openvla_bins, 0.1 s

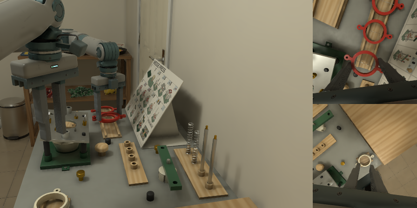R -231 61 612, -4 94 35, -52 28 -81, 31. L -194 44 1123, -4 94 34, 75 -20 63, 87. Base. Camera 1326, 4 -94 -35

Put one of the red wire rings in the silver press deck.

128 128 128 128 128 128 61 124 112 116 127 142 132 153 128 128 128
